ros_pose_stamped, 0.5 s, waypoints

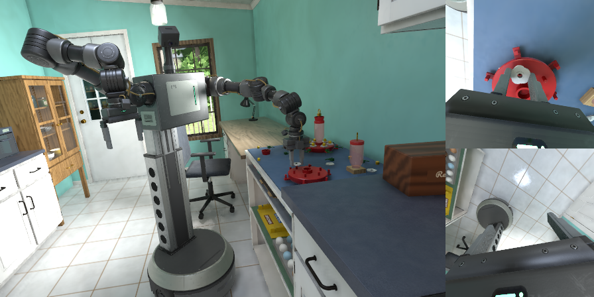R 316 -470 309, 0 0 -100, 0 -100 0, 110. L 669 162 78, 0 0 -100, 66 75 0, 37. Base. Camera 1150 -932 481, -63 74 -25, 78 62 -10
right_pose: {position: {x: 0.3156, y: -0.4702, z: 0.3090}, orientation: {x: -1.000, y: 0.000, z: 0.000, w: 0.000}}
right_gripper: {position: 0.1100}
left_pose: {position: {x: 0.6692, y: 0.1615, z: 0.0778}, orientation: {x: 0.351, y: 0.937, z: -0.001, w: 0.000}}
left_gripper: {position: 0.0365}
base: {forward: 0.0000, left: 0.0000, turn_left: 0.000}

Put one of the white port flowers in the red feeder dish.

right_pose: {position: {x: 0.3157, y: -0.4704, z: 0.3089}, orientation: {x: -1.000, y: 0.000, z: 0.000, w: 0.000}}
left_pose: {position: {x: 0.6691, y: 0.1612, z: 0.0640}, orientation: {x: 0.351, y: 0.937, z: 0.000, w: 0.000}}
left_gripper: {position: 0.0317}
